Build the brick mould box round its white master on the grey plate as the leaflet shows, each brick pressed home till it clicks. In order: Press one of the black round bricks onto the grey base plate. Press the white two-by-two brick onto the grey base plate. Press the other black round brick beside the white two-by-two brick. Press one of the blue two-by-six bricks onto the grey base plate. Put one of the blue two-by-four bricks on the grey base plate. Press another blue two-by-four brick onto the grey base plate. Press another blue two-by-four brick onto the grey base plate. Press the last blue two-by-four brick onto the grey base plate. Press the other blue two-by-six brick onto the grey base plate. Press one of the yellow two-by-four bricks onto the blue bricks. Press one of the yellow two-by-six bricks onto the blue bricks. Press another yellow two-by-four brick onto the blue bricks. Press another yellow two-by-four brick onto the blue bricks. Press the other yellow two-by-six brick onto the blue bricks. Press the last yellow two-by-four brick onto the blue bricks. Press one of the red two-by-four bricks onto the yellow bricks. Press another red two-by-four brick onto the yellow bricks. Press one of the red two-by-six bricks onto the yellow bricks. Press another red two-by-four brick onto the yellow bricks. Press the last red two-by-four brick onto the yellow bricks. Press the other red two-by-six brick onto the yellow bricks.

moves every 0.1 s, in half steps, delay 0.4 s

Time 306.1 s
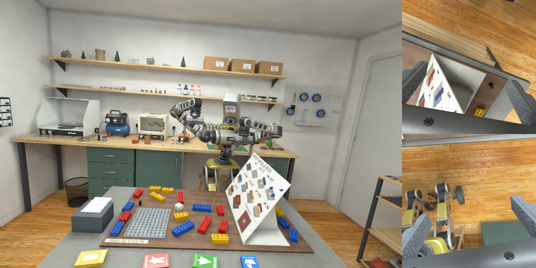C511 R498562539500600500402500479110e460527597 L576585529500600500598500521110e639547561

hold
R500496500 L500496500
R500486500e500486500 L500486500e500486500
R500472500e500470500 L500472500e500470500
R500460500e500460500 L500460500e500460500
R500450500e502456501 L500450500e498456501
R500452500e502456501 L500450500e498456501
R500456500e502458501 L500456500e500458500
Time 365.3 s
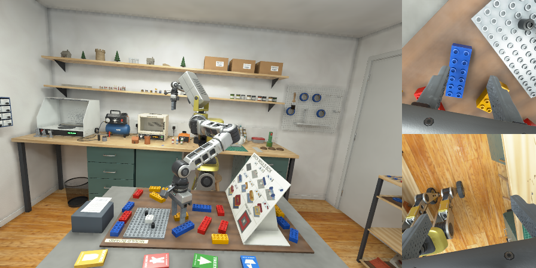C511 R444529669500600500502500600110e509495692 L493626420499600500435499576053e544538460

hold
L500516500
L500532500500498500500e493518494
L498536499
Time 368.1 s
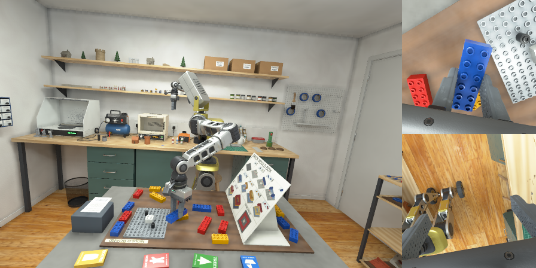C511 R444529669500600500502500600110e509495692 L483621420500600500416500555031e536538456

L406506501499458502500
L431522500500466500500
L460536501500474500500
L484532499498484501500
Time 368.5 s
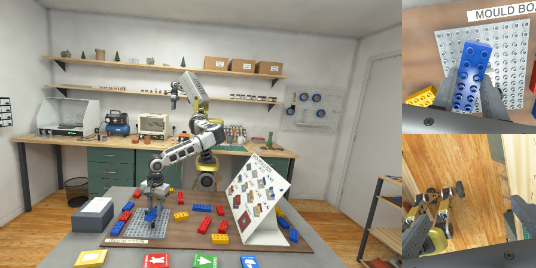C511 R444529669500600500502500600110e509495692 L459621420500600500403500523031e517540449

L496520501500492500500
L500508500500496500500
hold
hold
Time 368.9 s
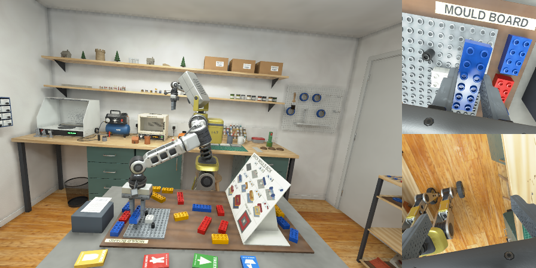C511 R444529669500600500502500600110e509495692 L446627420500600500400500499031e505542448

L502510501
L502520501
L500524500
L500522500500498500500
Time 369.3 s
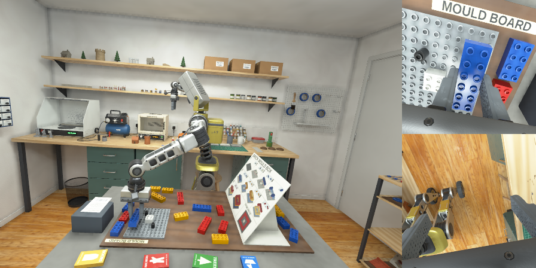C511 R444529669500600500502500600110e509495692 L446628420500600500400500496031e505542448

L500516500
L500512500500500500500
L500510500
L500510500
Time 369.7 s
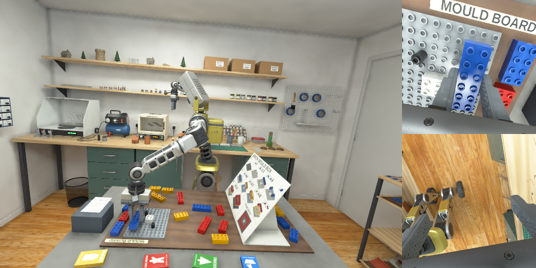C511 R444529669500600500502500600110e509495692 L446632420500600500400500496031e503543448

L500514500
L500520500
L500528500
L500532500
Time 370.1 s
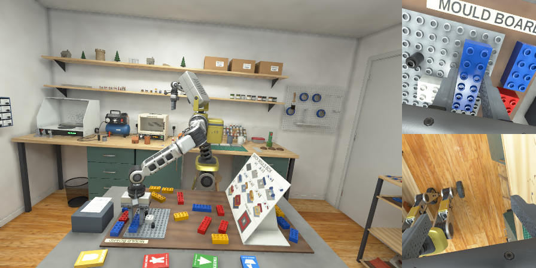C511 R444529669500600500502500600110e509495692 L446635420500600500400500496031e501543448

L500534500
hold
hold
L500518500
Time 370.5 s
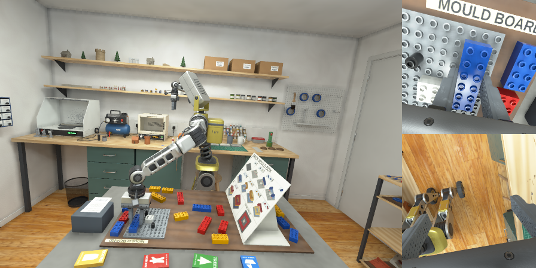C511 R445529670500600500502500600110e509495692 L446635420499600499400499496031e500543448

L500508500
L500506500
L500504500501500498510
L500502500501500498507
hold
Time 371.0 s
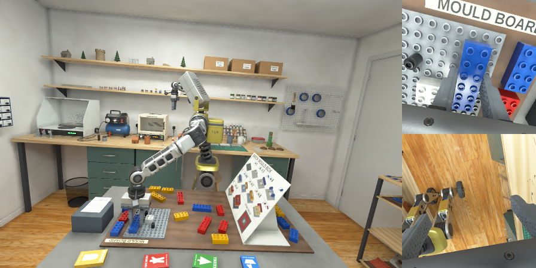C511 R444529669500600500502500600110e509495692 L446636420499600499400499496031e501543448

hold
hold
hold
hold
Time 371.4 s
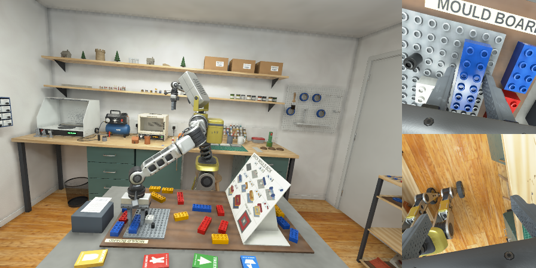C511 R444529669500600500502500600110e509495692 L446636420500600500400500496038e501543448

L500480500
L498458499
L488450497
L473456494500502500500
L449472489500502500500
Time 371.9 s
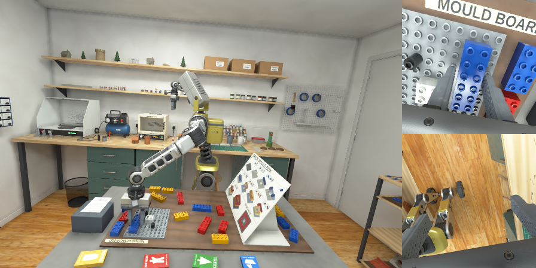C511 R444529669500600500502500600110e509495692 L446634420500600500400500496038e502543448

L431488486500502500500
L437504488500504500500
L455516491
L476518495
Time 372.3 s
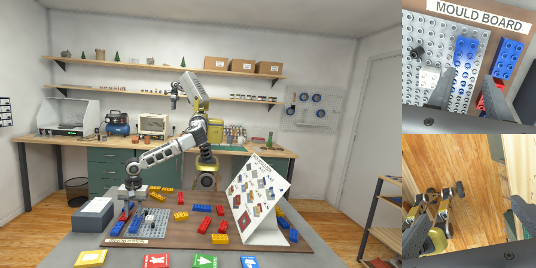C511 R444529669500600500502500600110e509495692 L440625419500600500400500497038e500543448

L492514498e483500501
L501508498e494494500
hold
hold
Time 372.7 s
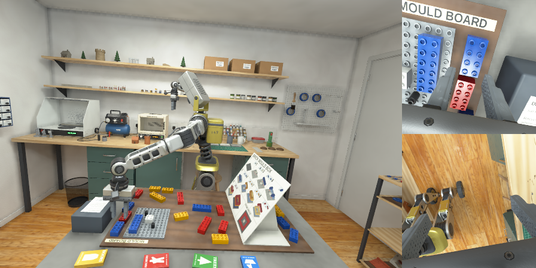C511 R444529669500600500502500600110e509495692 L429627417500600500400500499038e488546450

hold
L500516500
L502532499
L502538499
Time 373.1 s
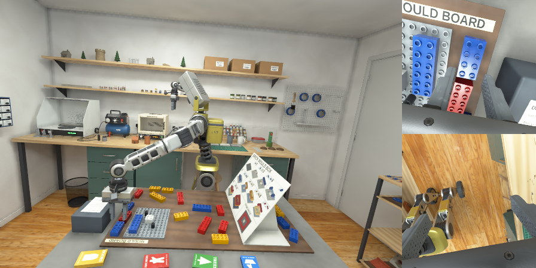C511 R444529669500600500502500600110e509495692 L429628417500600500400500498038e487545450

L500534500
L500522500
L500512500
L500506500
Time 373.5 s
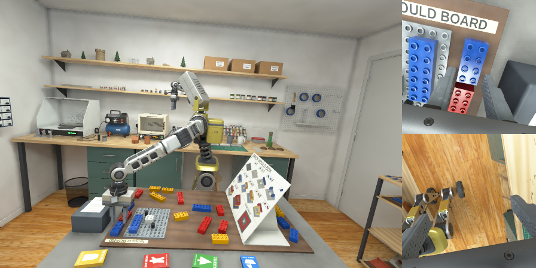C511 R444529669500600500502500600110e509495692 L430634417500600500400500498038e485547451

hold
hold
L500500500500500500463
hold
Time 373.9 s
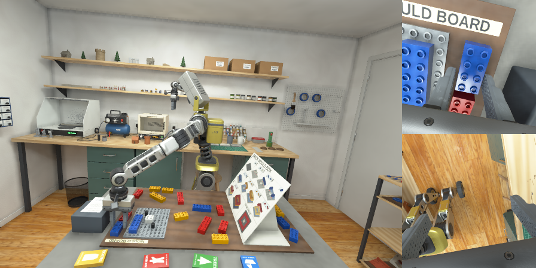C511 R444529669500600500502500600110e509495692 L430637417500600500400500499038e483548451

hold
hold
hold
hold
L500478500
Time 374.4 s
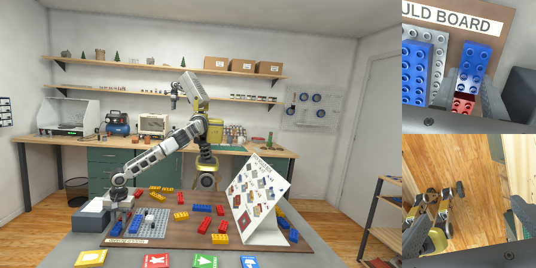C511 R444529669500600500502500600110e509495692 L430637417500600500400500499031e483548451

L499454502
L505440510
L514436523
L529454550500498500500
L544478578
L552492592
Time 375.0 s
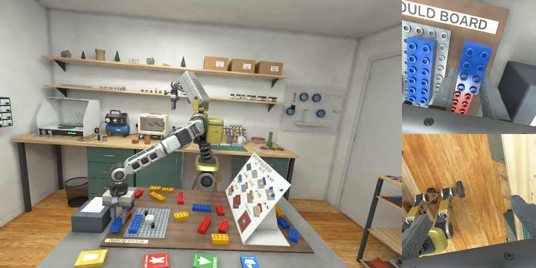C511 R444529669500600500502500600110e509495692 L430629418500600499400500499031e488545450

L554502593502498499500
L541518573
L526534547
L514534523
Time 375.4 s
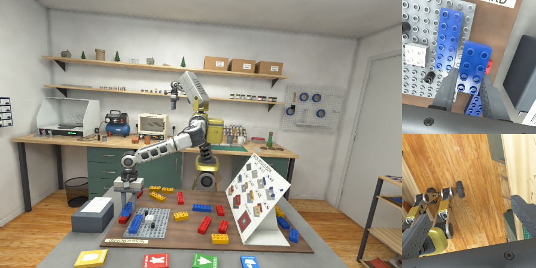C511 R444529669500600500502500600110e509495692 L439622433499600499400499498031e505542448

L504520507
L501510502
hold
hold
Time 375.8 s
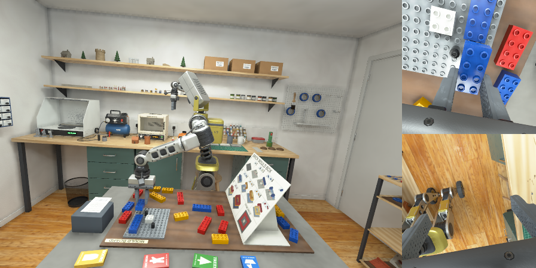C511 R444529669500600500502500600110e509495692 L445627444500600500400500497031e510542448

hold
L498502499499498502500
L498508501
L498516501
L500520500
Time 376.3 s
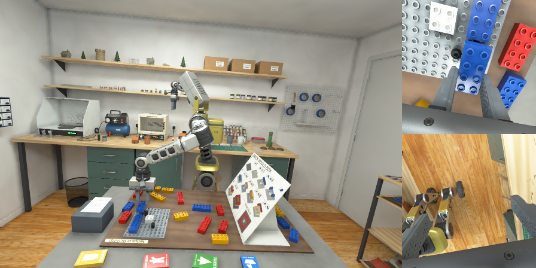C511 R444529669500600500502500600110e509495692 L445629444500600500400500497031e510542448

L500520500
L502516499
L502512499
L501508498
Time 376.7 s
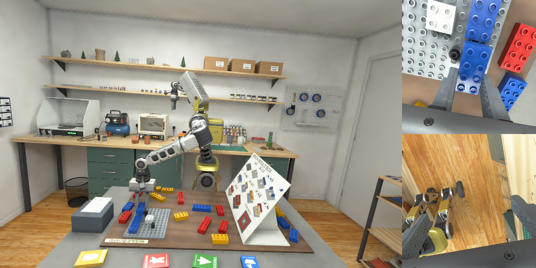C511 R444529669500600500502500600110e509495692 L445632444499600500400499496031e508542448

L500508500
L500510500
L500514500
L500520500
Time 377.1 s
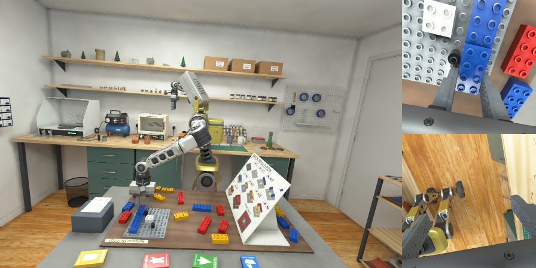C511 R444529669500600500502500600110e509495692 L445634444499600500400499496031e507542448

L500526500
L502530501
hold
hold
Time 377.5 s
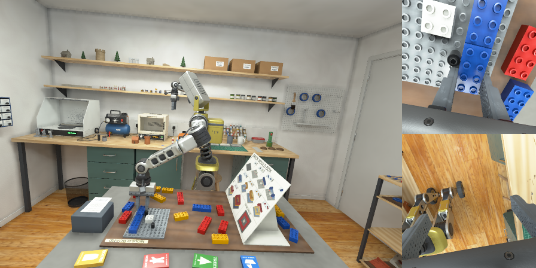C511 R444529669500600500502500600110e509495692 L445635444499600499400499496031e506542448

hold
L502518501
L502508501
L500504500
L500502500502500499510
L500502500502500499507
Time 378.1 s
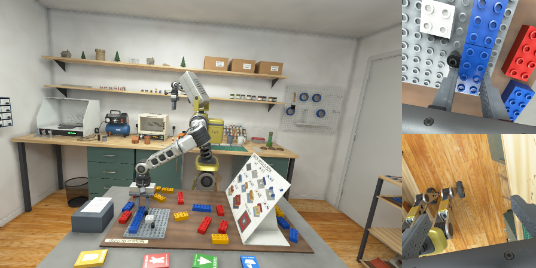C511 R444529670500600500502500600110e509495692 L445636444499600499400499496031e506542448

hold
hold
hold
hold
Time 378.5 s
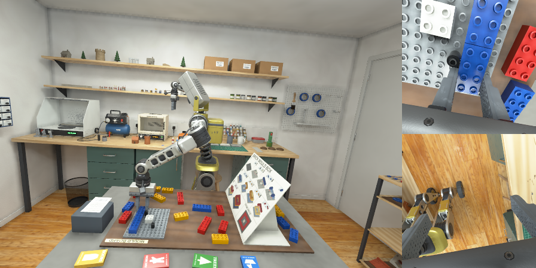C511 R444529669500600500502500600110e509495692 L445636444500600499400500496041e506542448

L500478500
L498454499e525500501
L486446504500504500500e515502500
L467452511500508500515e493502502
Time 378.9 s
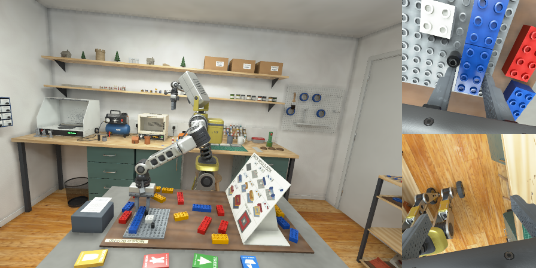C511 R444529669500600500502500600110e509495692 L445636444500600500400500496038e506542448

L439470522500512500500
L421490529500514500500
L428508527500514500500
L449518518500512500500
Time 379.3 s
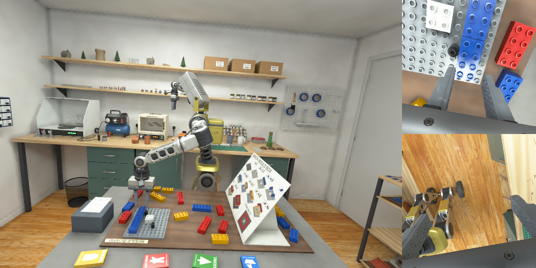C511 R444528669500600500502500600110e509495692 L442625445500600500400500499043e508542448

L474520509
L493518504500502500500
L498510499
hold
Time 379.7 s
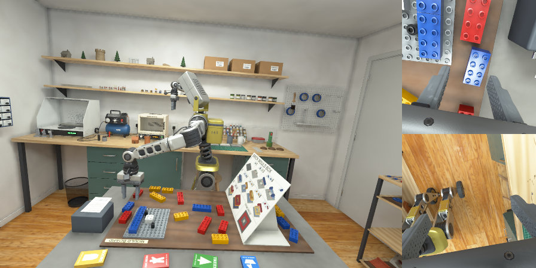C511 R444529669500600500502500600110e509495692 L427626451500600500400500509053e494544449

hold
hold
L502516501
L502532501
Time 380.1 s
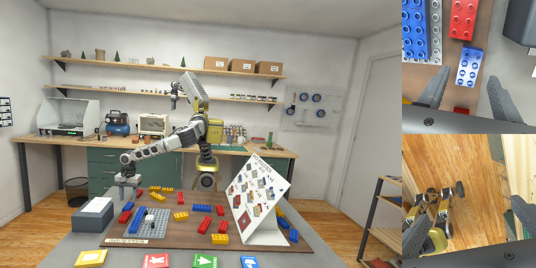C511 R444529669500600500502500600110e509495692 L426628451500600500400500510053e492545449

L500538500e481500501
L500534500
L498524499
L502516499
L500506500
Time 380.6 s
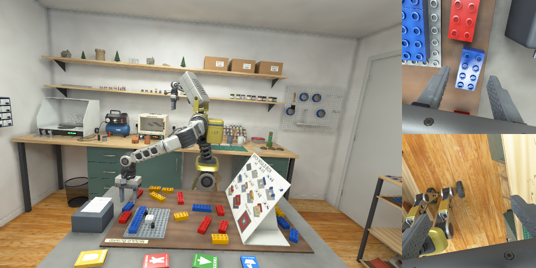C511 R444529669500600500502500600110e509495692 L426633451500600500400500510053e490545449

hold
hold
L500500500500500500460
L500500500500500500460
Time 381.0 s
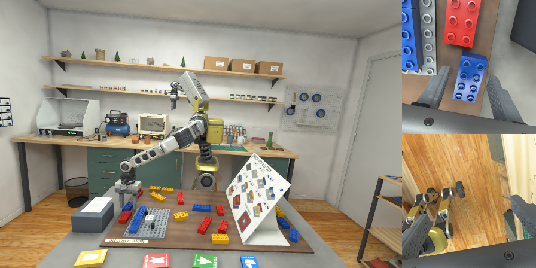C511 R444529669500600500502500600110e509495692 L426637451500600500400500510053e488546450

L500500500500500500460
hold
L500500500500500500460
hold
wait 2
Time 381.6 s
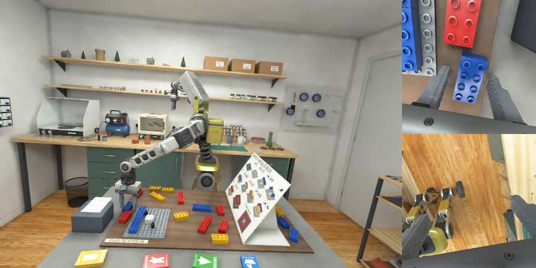C511 R444529669500600500502500600110e509495692 L426638451500600500400500510031e488546450

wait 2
L500478500
L502454499500502500500
L506436493500518500500
L513432483500534500500
L529448467500546500500
L544472450500554500500
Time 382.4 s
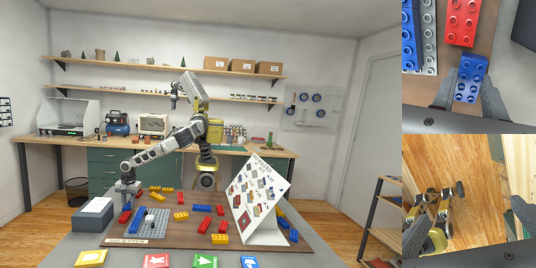C511 R444529669500600500502500600110e509495692 L426634451500600500400500510031e490545449

L551494440500558500500
L555504435501558498500
L554504437501558498500
L554500439500560500500
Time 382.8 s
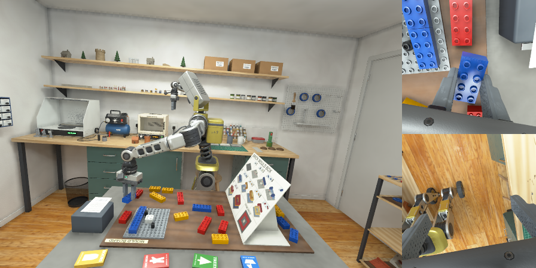C511 R444529669500600500502500600110e509495692 L431622445499600500407499537031e500543448

L554496437499560502500e537502503
Re500504500 L555494435500558500500e534506504
L554500439500558500500
L547512445500558500500
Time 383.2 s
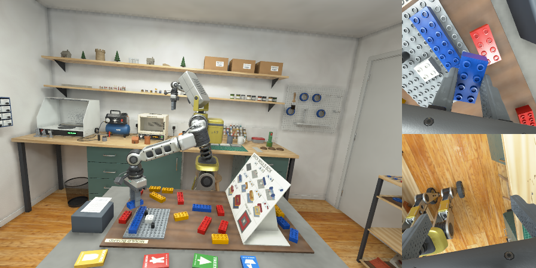C511 R444529669500600500502500600110e509495692 L442622431500600501433500574031e509542448

L535526460498548499500
L519536477498536499500
L507530490498524499500
L501518498500514500500
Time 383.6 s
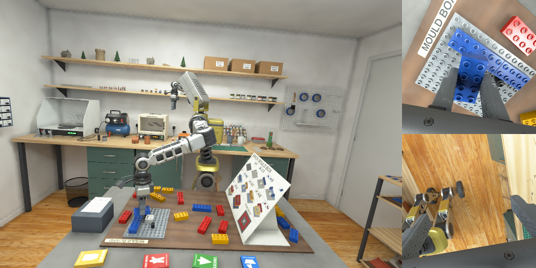C511 R444529669500600500502500600110e509495692 L454622417500600501471499596031e514542449

hold
hold
L500500500
hold
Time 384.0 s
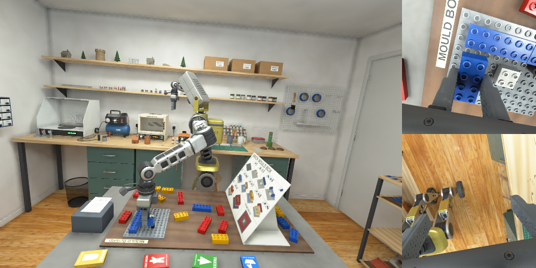C511 R444529669500600500502500600110e509496692 L458628413500600500495500600031e512542449

hold
L501504498
L501508496
L501514498
L500520500
L499520502
L499516502
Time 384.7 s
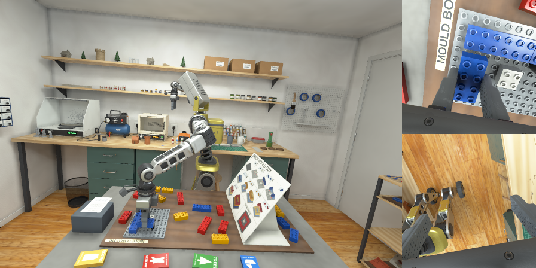C511 R444529669500600500502500600110e509495692 L458629413500600500496500600031e512543449

L498512501
L498508501
L500508500
L500510500
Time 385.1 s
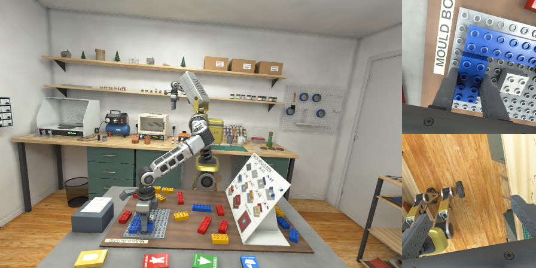C511 R444529669500600500502500600110e509495692 L458633413500600500496500600031e510543448

L500512500
L500518500
L500524500
L500528500
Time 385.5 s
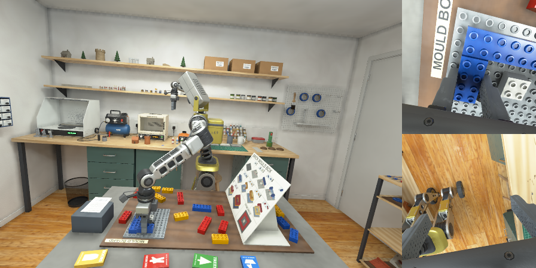C511 R444529669500600500502500600110e509495692 L458635413500600500496500600031e508543448

L500526500
hold
hold
L500516500
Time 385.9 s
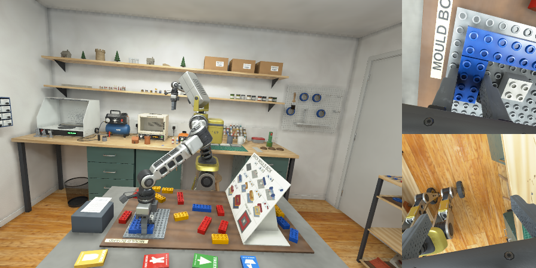C511 R444529670500600500502500600110e509495692 L458636413500600500496500600031e507543448

L500508500
L500504500
L500502500500500500510
L500502500500500500507
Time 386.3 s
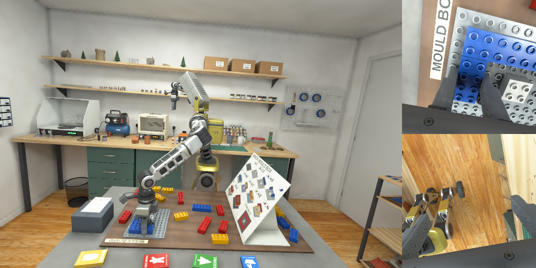C511 R444529669500600500502500600110e509496692 L458636413500600500496500600031e507543448

hold
hold
hold
hold
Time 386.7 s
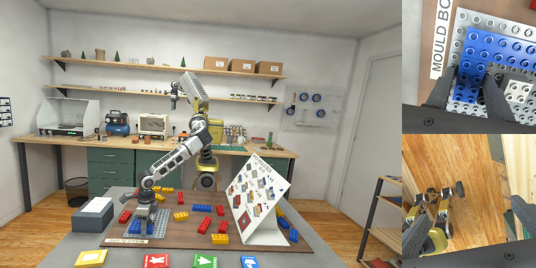C511 R444529669500600500502500600110e509496692 L458636413500600500496500600038e508543448

L499478502500498500500
L504456499502494501500
Re499500502 L527448493504478501500e546500505
L551450488508462502515e562500510
L577448481509456505500e578496519
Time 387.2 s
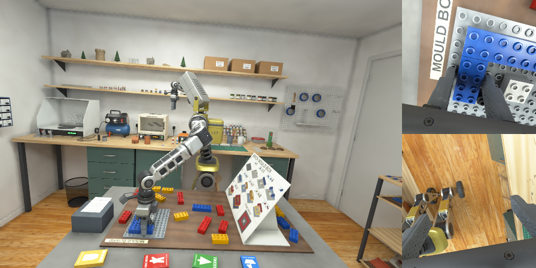C511 R444529669500600500502500600110e509495692 L458634413500600500496500600038e509543448

L597446476510458507500e583494522
L605446475508460507500e584492527
L608446473507460506500e576492533
L608444473505460504500
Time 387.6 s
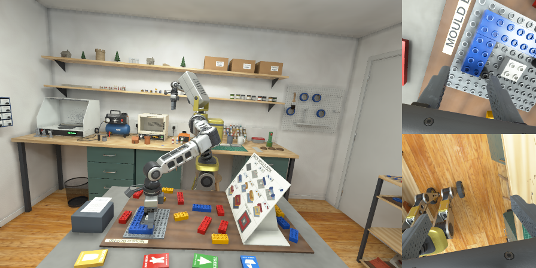C511 R444529669500600500502500600110e509495692 L469623410497600504472495596053e522542451

L608446472504460501500
L608446472501458498500
L608446472499458496500e533480522
L609450470500460492500e519484514
